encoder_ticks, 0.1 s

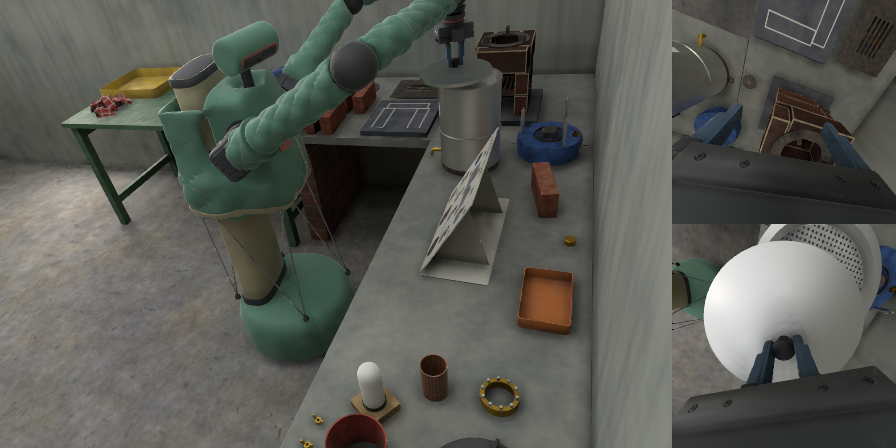R joints 124 12 -99 84 -58 92 -44, 728 150 415, 0 0 -100, 91 41 0, 27. L joints 147 64 -128 90 112 -104 21, 707 579 432, 0 0 -100, 0 100 0, 110. Torso joints 470. Camera 884 -1464 1002, -31 75 -58, 95 27 -17
3453,2180,924,3006,1389,3091,1549,27,3718,2771,589,3072,3324,864,2288,110,470

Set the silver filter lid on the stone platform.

3477,2244,917,3080,1401,3088,1615,0,3718,2772,589,3071,3324,864,2286,110,470
